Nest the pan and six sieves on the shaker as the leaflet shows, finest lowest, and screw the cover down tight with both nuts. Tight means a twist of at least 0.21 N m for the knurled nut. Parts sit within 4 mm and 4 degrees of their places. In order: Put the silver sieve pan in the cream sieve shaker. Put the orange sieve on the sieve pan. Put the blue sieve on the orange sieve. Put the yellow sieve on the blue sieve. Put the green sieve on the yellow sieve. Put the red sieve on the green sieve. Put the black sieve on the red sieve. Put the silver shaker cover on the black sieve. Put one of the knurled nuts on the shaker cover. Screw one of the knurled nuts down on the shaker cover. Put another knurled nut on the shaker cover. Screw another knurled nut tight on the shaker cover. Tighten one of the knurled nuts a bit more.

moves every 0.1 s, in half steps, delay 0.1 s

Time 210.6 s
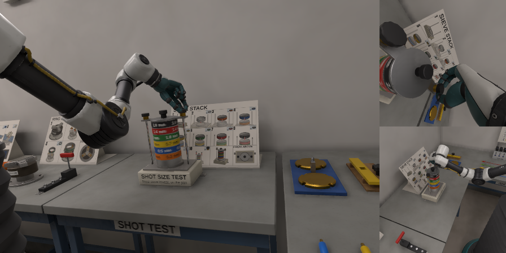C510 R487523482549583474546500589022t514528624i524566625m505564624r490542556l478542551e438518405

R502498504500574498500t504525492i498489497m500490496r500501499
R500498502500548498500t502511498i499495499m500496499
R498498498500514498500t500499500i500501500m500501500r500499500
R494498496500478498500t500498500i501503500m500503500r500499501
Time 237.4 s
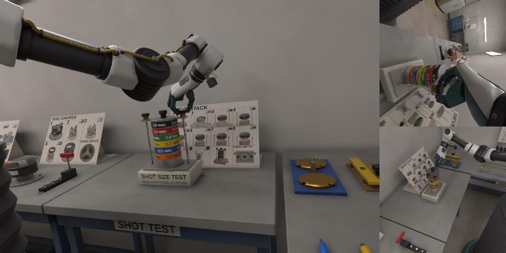C510 R488523481492582556401499486023t515527624i524566625m506565625r490540565l478539558e471491396

Rm499487495r500500497l501501497
R496496496r500500497
R494498492r500500497l500500498
R494498490i497483495r500500497l500500498
hold
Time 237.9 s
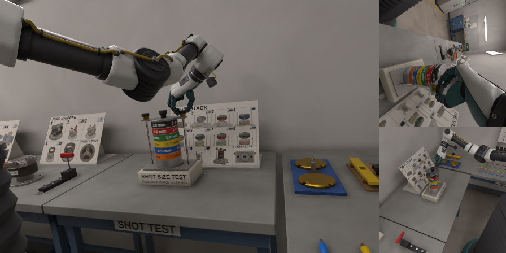C510 R488523481492583556401500487022t515527624i524565625m505564625r490540561l479540555e471492396

Rt503529489i497484495r500501497l500501498
hold
Rt503528490i498485495m501489496l500501498
Rt504527491i499486496m501490496r499501499
R496496494498496500500t504526491
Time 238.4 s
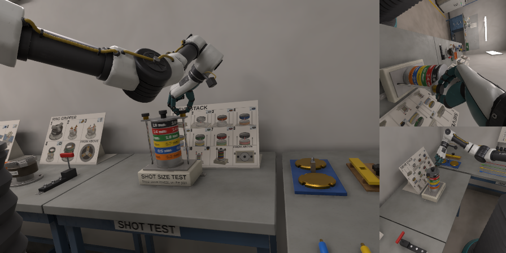C510 R487524481492583556401500487022t514527624i523564626m506564625r490541557l479541552e471492395

R496498494498506498500i498487496r500501499
R496498492500530498500t503525492m499491496r500502499
R494498492500550498500t503524492i498488496
R492498492500560500500t503523492i498488496
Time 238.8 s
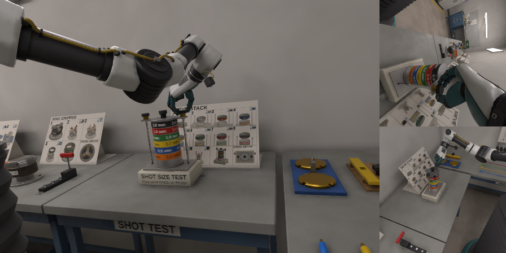C510 R487523481497583556400500495022t514527624i524565626m506564625r490542556l478541551e474493390

R492498494500566500500
R490498496500570500500
R490498496500568500500t505525492i498486496m500489496
R490498498500564500500t505527490i498485495
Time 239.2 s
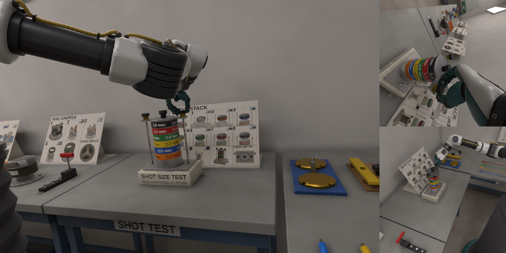C510 R487524481522583551408500540022t514527624i524565626m506565625r490543556l478541551e483490371

R490500498500564500500
R490500498500564500500
R490498500500566498500
R492498502500572498500t506525491m500488495
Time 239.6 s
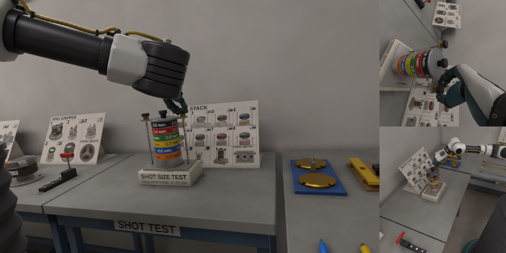C510 R487524481542583537435500576022t513528624i524565626m506565625r490543556l478541551e482494367

R492498502500576498500
R494498502498580498500
R496498502498584500500
R496500502498588500500
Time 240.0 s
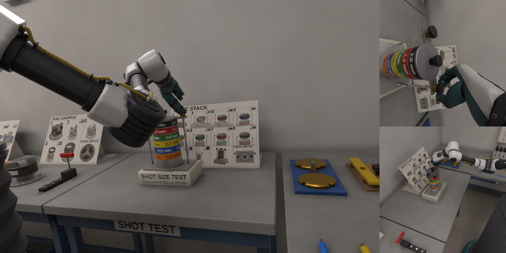C510 R487523482555583511482499598022t515528624i524566626m506565625r490543556l478541551e463516382

R498500502498592498500
R498500502498592498500
R500500502498594498500t504526491i497483495
R500500502496586498500m500487495
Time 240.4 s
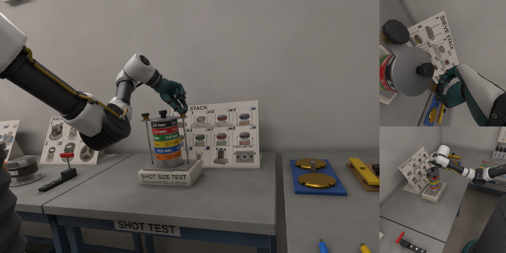C510 R487523482549584476544499590022t515528624i524566626m506565625r490543556l478541551e439519403

R500500500496576498500t503524492i497484495m500489496
R498498498498548498500t501511497i499493498m500495498
Rt500499500i501500500m499500500
R494498494500482500500t500498500i500503500m500502500
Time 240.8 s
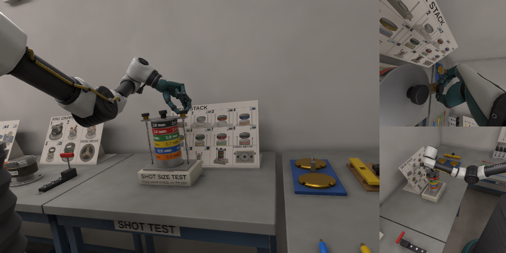C510 R487523482532583454582500557023t515528624i524566626m507565625r490543556l478541551e430507417

R492500492500452500500t500496500i500504500m500504500
R490500490500430500500t500491500i499508500m500509500r500499502l500499502
R493496488500418500500t500493500i499507499m500509499r500498506l500498505
R497496488500410500500i499504499m500505499r500499504l500499504
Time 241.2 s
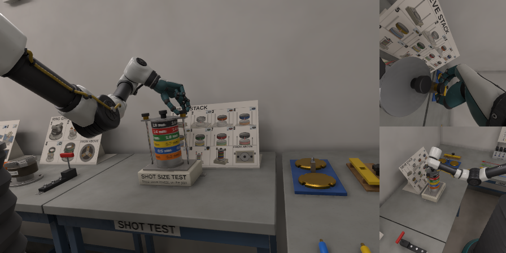C510 R486524482543583465563500577033t515523624i524572626m506571626r490543556l478541551e434515409

R498496490500408500500i500500499m500501500r500499506
R498496490500408500500m500498500r500499505l500500502
R498494490500414502500i500499500r500498503
R499494488500418502500m500499500r500500502
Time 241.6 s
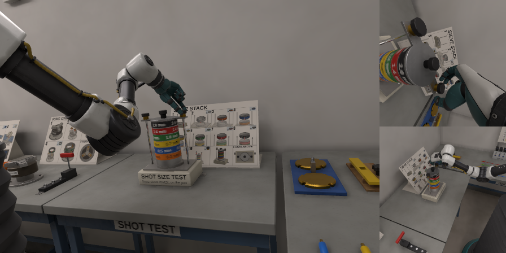C510 R487524481557582498503500600041t515519624i524575625m506575625r490541564l478540556e453521389

R498494490500422502500r500500501l501500502
R498496492500426504500
R500496494500430504500
R504494494500436504500l500500501
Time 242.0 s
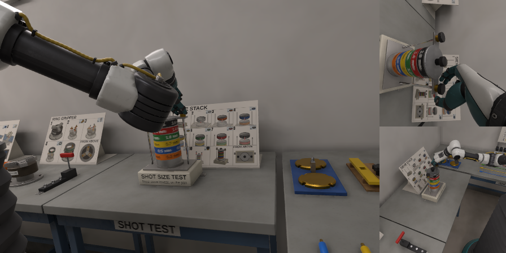C510 R486524480549582528448501585041t515519624i524575625m506574625r490540566l479540558e477503370

R508494496502440504500
R510494496502440502500l500499501
R510494496500436502500
R508494498500434502500
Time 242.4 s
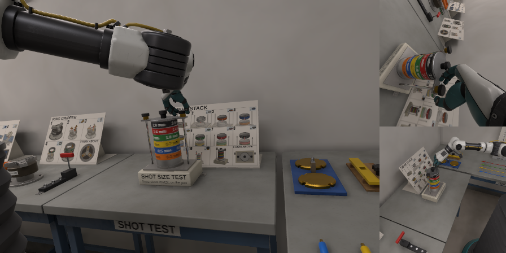C510 R487524480531583547416501554041t515519624i524575625m506574625r490540566l478539559e485488367

R506494498500432502500t500502500i500499500m500498500
R504496498500436500500t500511500i500489500m500488500
R504496500500440500500
R500496500498452500500t500510500i500489500m500490500
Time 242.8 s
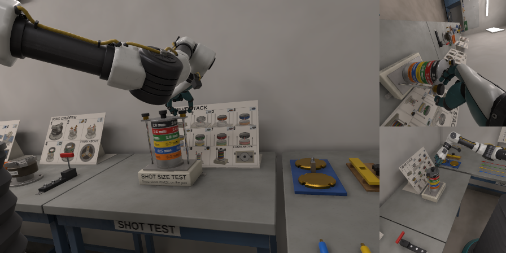C510 R488524480505583556400500509034t515522624i524572625m506571625r490540566l478539560e478494382

R496496498498472500500t499500500i500499500m500497499
R496498496t500513496i499495498m500494497r500500498l500501499
Rt500526491i498491496m499490494r500500497l501500497
Rt502531488i498487495m499487493r500500497l501501497
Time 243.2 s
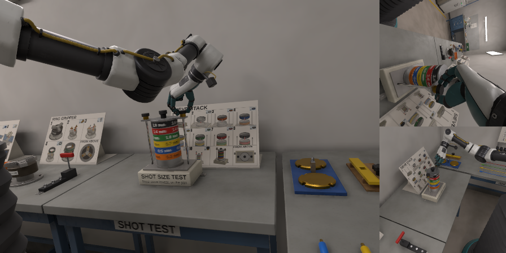C510 R487524481492582556401500486024t516525624i524565625m506565626r490540565l478539559e471492395

Ri498488496m500486494r500500497
R494496496500496500500i498487496m500485494r500500497l501500498
R496496496500502500500r500500497l500500498
R494496496498524500500r500500497l500500498
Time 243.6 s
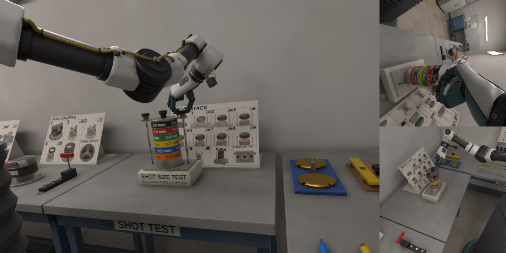C510 R488524481492583556401500486022t516528624i523564625m506565625r490540561l479540556e471492395

R492496496498546500500
R492496496500558500500t501529489r500501497l500501498
R492498498500566500500
R490498498500566500500
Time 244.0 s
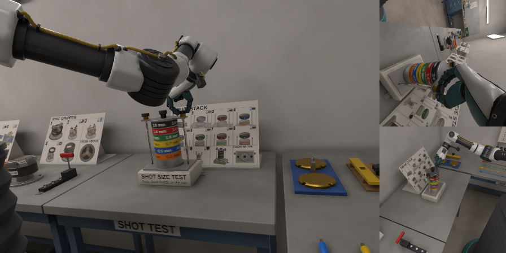C510 R487524480507583555401501512022t515528624i523564625m506565625r490540558l479540553e478494381

R492498500502566500500t503529489r499501499l500501498
R492498502502562500500
R492498502500562500500
R494498502500564500500t505530489r500502499
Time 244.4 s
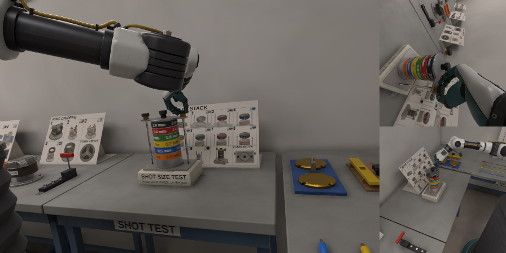C510 R487524481531583546417500555022t513527624i523564625m506565625r490542557l478542551e485488368

R494498504500566498500
R496496504500570498500
R498496506500576498500
R500498506500582498500
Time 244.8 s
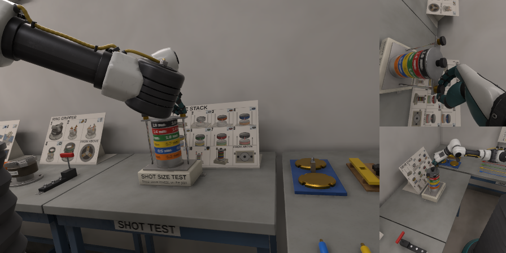C510 R486524481548583528449500586021t513528624i523563624m506566625r490543556l478542551e477503371

R502498506500588498500
R504498504498592498500t507529489m499483493
R506498504498594498500
R506498502498596498500
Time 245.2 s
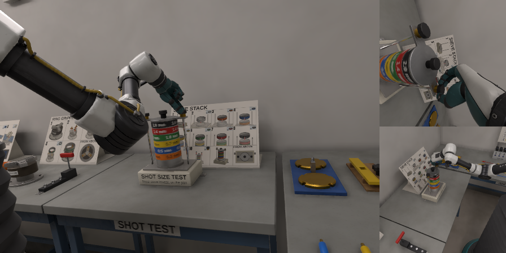C510 R486524482555584497506499600021t513528624i523564625m506566625r490543556l478542551e452521390

R506498500496596498500
R506498498496590496500
R506496496496576496500
R504496492498558498500
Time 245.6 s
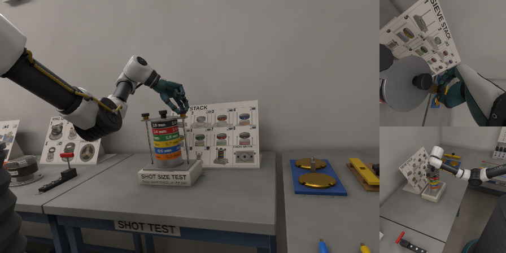C510 R486524483541584464566500575021t513528624i523564624m506566625r490543556l478542551e433514411

R502496490498536498500
Rt508529488
hold
hold
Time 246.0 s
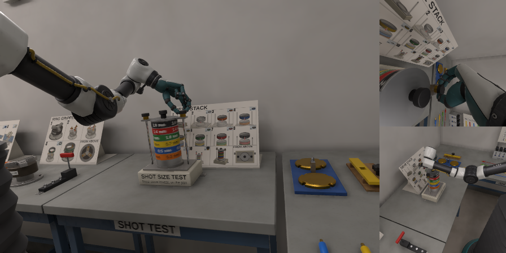C510 R486524483531583454583500556021t512528624i523563624m506566625r490543556l478542551e430507418

R501496486498502500500t505515496i499494499m500491497
R501496486498496500500t500499500i500499500m500499500
R499498486498476500500t500497500i500502500m500501500
R497498484498454500500t499495500i499503500m499503500
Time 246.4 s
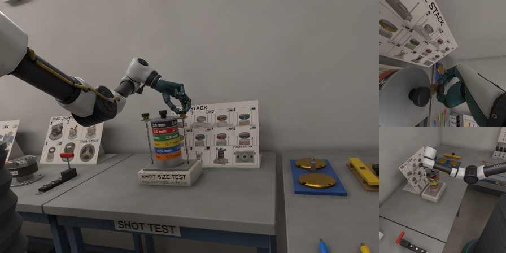C510 R486524483532583455582499558023t513528624i524565625m507567626r490543556l478542551e430507417

R497498484500432500500t500490500i499508500m500507499r500499502l500499501
R499500486500418500500t501493500i499509500m500507499r500496504l501498505
R499498488500410500500i500508500m500504500r500499505l500499504
R498496490500406500500t501499500i500502500r500499503l501498504
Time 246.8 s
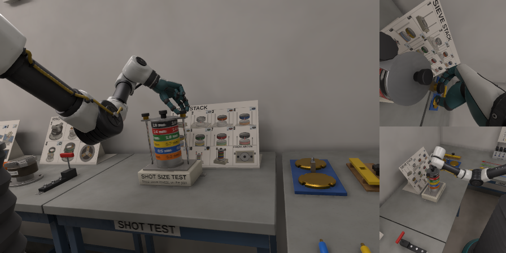C510 R486524481549583473549499587039t513520624i523573625m506574625r490542558l478540552e437519404

R496496490500406500500i500498500m500499500r500501504l501499504
R496496490500408500500t501500501l501499504
R496494490500414502500r500501503
R498494490500420502500r500500502
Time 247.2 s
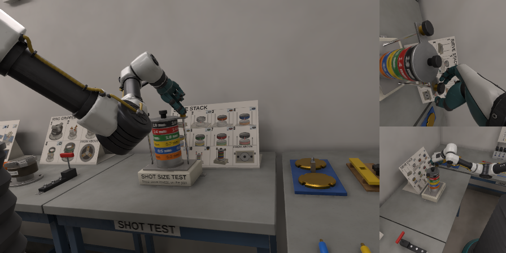C510 R487524481556582508485500599041t514519624i523575625m506575625r490541563l479539558e461518382

R498496490500428502500
R500496492500432502500r500499501
R502494496500436502500t500510499i500491500m500491500r500499501
R504492498500438502500t500513499i500489500m500488500
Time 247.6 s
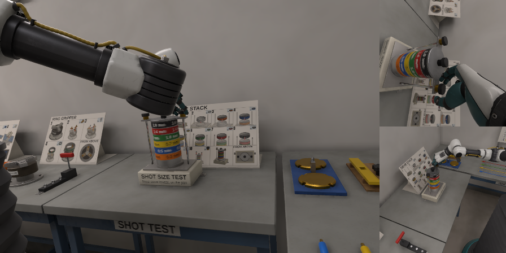C510 R486524480544583535437501578040t515519625i523574625m506575625r490541565l479539559e482496367

R504492498502448502500t500512500i500488500m500488500
R502492498502466502500t501503499i500500499m500499499
R500494498500492502500t501515495i499497498m500495496r500500498l500501498
R498496502500520500500t501526490i498491496m499490494r500500497l501500497
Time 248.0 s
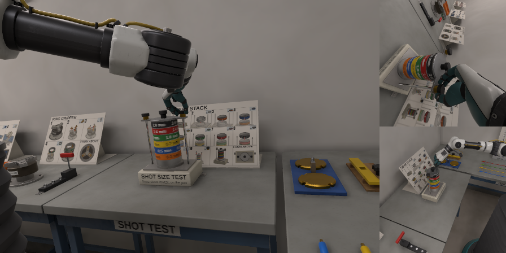C510 R487524480529583548414500551024t517527625i524565626m506567627r490540566l479539559e485487368

R494496504500542500500t501526490i499489497m499487494r500500497l501500497
R492496504500556500500t501527489i498487496m499484494r500500497l501500497
R494496506502564500500r500500497
R496494510502568498500t504527490r500500497l500500498
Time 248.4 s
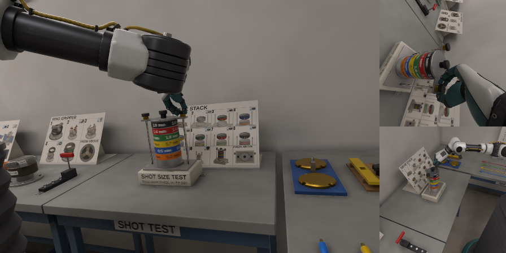C510 R486524480539584539429500570020t514530623i523563624m506568625r490540562l479539556e484491367

R500494510500574496500t506528489i499491497r500500497l500500498
R503494512500576496500
R506494510500568498500i499494499m499483494r500501498l500501498
R510496508500552498500t505527489i499495499m499481493
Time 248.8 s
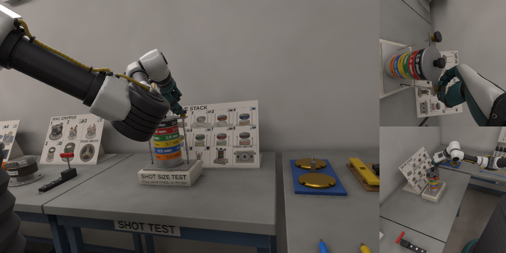C510 R485524480553584516471500596016t513532623i523559623m506568625r490540559l479539553e467513378

R512496503500530496500
Rm498481493r499501499l500501499
hold
Ri499494498m498483495r500501499l500501499
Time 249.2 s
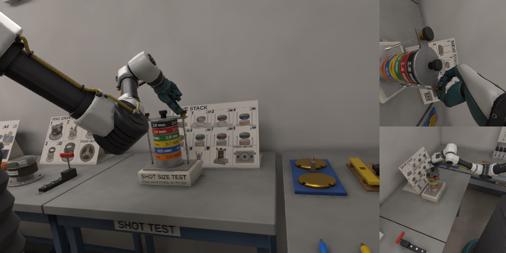C510 R484524481555584504494500600013t515534623i523556623m507567624r490541557l479540552e457520386

Rt502518494i499496499m499489497
Rt501504499i500499500m500497499
Rt500499500i500502500m500501500r500499501l500499501
Rt500497500i500504500m500503500
Rt500492500i500509501m500506500
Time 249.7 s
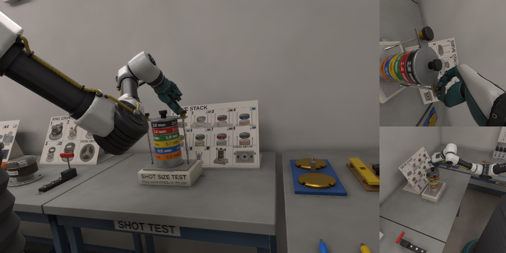C510 R484524481555583504494499600015t515532623i524556623m507569625r490542557l478541551e456520386

R512496499t499485501i501518502m499512500r500498503l501499503
Rt500485501i501521502m499510500r500499506
Rt500493500i499518501m499502500
Rt500499500i499505501m500497500l500500505
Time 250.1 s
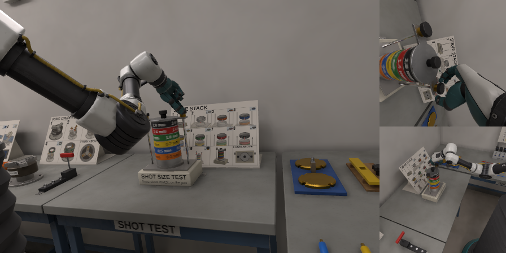C510 R487524481556583503495500600043t514519624i525574625m507580625r490539560l479539554e457519386

Rt500501500i499497500r500500502
Ri500495500r500500502
Ri500497500l500500502
Rr500500502
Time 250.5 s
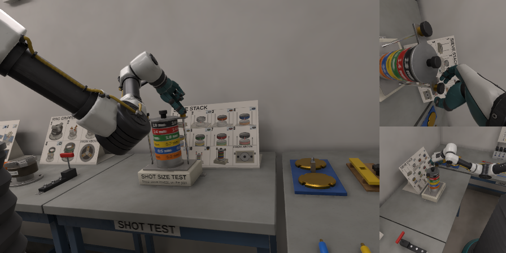C510 R486524481556583503495500600045t515517624i524577625m507577625r490540564l479539559e456520386

hold
hold
hold
hold
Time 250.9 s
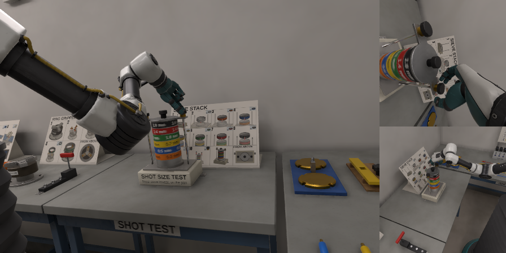C510 R486524481556583503495500600044t515517624i524576625m507577625r490540566l478539560e456520386

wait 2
R498474500
R498454500
R496450500498494500500
R492462502498486500500
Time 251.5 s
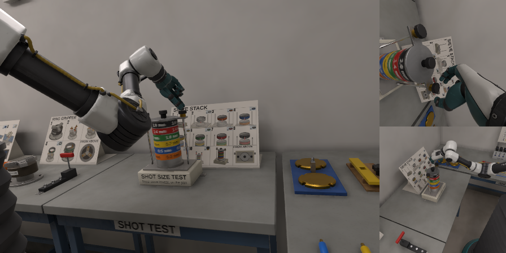C510 R486518481556583503495500600044t515517624i524576625m507577625r490540566l478539560e457518388

R488472507496478500500
R483480511496470500500
R479484513494466502500
R477486515494462502500
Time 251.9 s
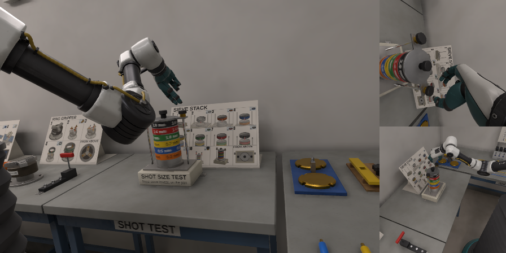C510 R484514484555583510477503597044t515517624i524576625m507577625r490540566l478539560e460515389

R473486517496462502500
R471488517498462502500
R469490515498462502500
R469492515496462502500
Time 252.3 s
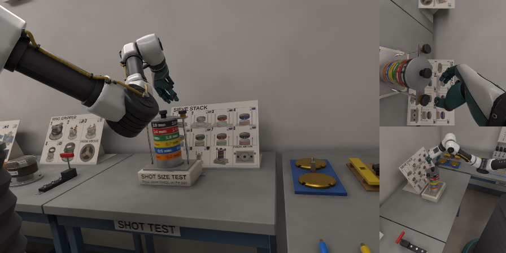C510 R478512488550584522451506587044t515517624i524576625m507577625r490540566l478539560e462511391

R467492514498464502500
R465494512498464502500
R465494510500462502500
R464496508500462502500
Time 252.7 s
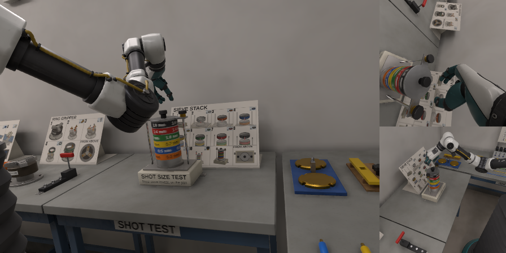C510 R472511491541585533430507571044t515517624i524576625m507577625r490540566l478539560e462509393

R464496506500462502500
R464496504500462502500
R464498502502462502500
R464498500502462504500
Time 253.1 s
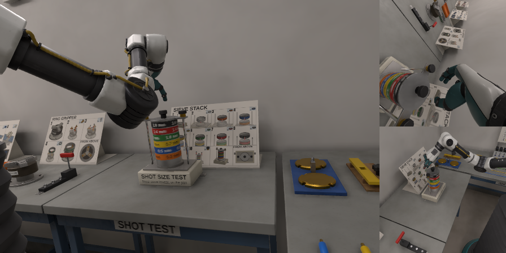C510 R464511494530585543413506549044t515517624i524576625m507577625r490540566l478539560e461507396

R466500498502462504500
R466502498502462504500
R468504498504464502500
R470506497504464504500
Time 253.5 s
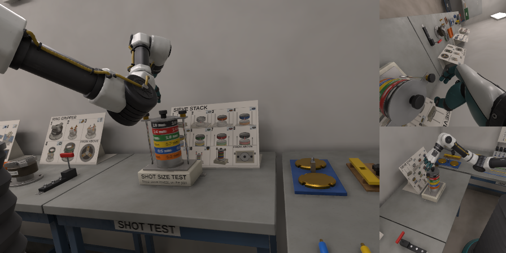C510 R457512494515585550403503523044t515517624i524576625m507577625r490540566l478539560e461505398

R472510495504464504500
R476512495504464504500
R480512495504468502500
R486512495504474502500
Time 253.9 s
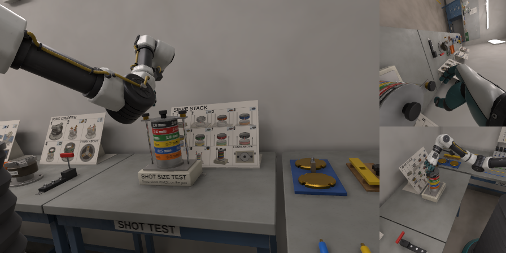C510 R451515494499584555400500498044t515517624i524576625m507577625r490540566l478539560e459505400

R492516496502484502500
R496524496500492500500
R496530498500496500500
R496528498
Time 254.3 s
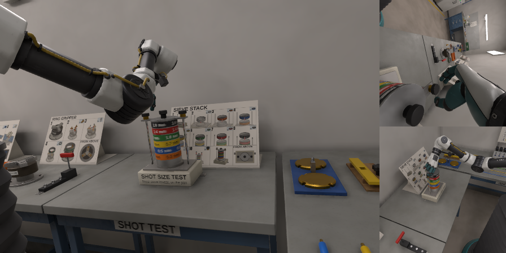C510 R450520494493583555401500487044t515517624i524576625m507577625r490540566l478539560e458505402

R498518498
hold
hold
hold
Rt500511500i500488500m500489500
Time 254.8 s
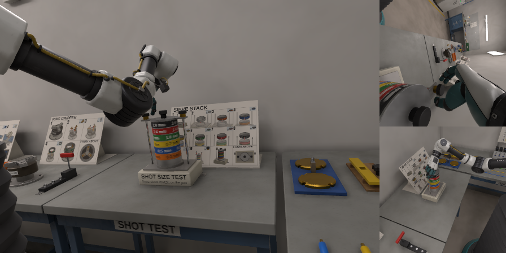C510 R450524494492583555401500487044t515517624i524576625m507577625r490540566l478539560e457506401

hold
Rt500511500i500488500m500488500
Rt500498500i500495500m500495500
Rt501500500i500499500m499500500
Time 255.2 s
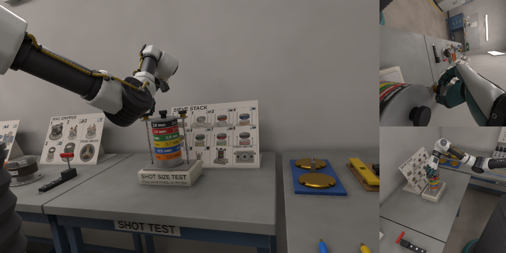C510 R450524494492583555401500487025t514525625i524565626m507565626r490540566l478539560e457506401

Rt501513497i499495498m499496498r500501498l500500499
Rt502526492i498490496m499491496r500500497l501500497
Rt503532488i498486495m500486494r500500497
R496496496500512500500i498485495r500500497l501501497
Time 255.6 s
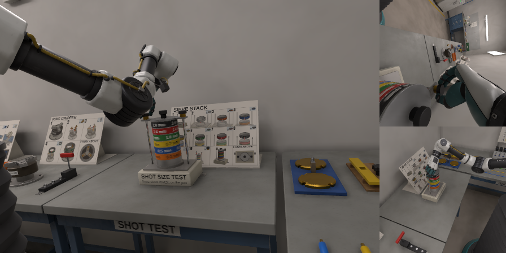C510 R450524494492583555401500487023t514526624i524564625m506565625r490540564l479539558e457506401

R492496496500532500500i498484495m500486494r500500497
R490496496500554498500r500500497l500500498
R488498499500574498500t505530489r500500497l500500498
R488496501502586500500
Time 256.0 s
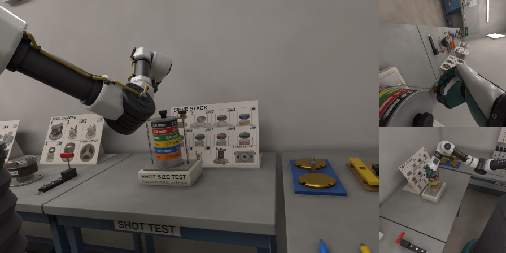C510 R449524494508583555401500514022t512526624i524562625m507564624r491540560l479540555e459510395

R490496502502588500500i497488496r500501497l500501498
R492496504502584498500t509532488l500501498
R494496506500582498500
R496496506500584498500r499501499l500501498
